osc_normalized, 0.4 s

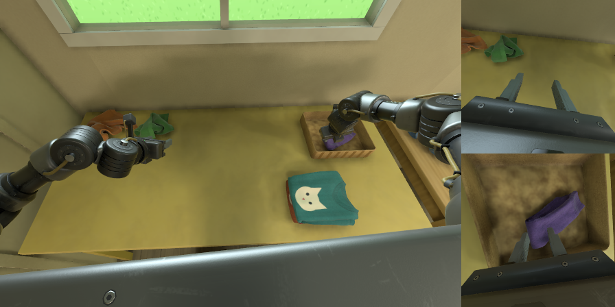R 607 -508 860, 28 -32 -90, -2 -95 33, 38. L 535 193 1028, 72 -19 -67, -26 -96 0, 59. Base. Head -6 57. Camera 120 -7 1564, 54 -5 -84, -10 -100 0

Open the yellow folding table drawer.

[-0.030, 0.067, 0.202, 0.070, -0.037, 0.039, 0.32, 0.000, 0.000, 0.000, 0.000, 0.000, 0.000, -0.07, 0.000, 0.000, 0.000, 0.000, 0.000]
